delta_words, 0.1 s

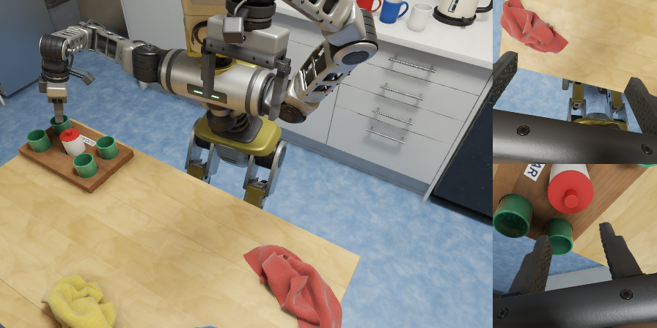R -546 710 882, -25 97 -8, 32 0 -95, 49. L -6 368 493, -10 98 -18, -88 0 47, 110. Base. Camera 1691, 1 72 69, 100 -1 0

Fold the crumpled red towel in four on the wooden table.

R right 3 up 2 near 5 ccw 1 L right 1 down 3 B500500500
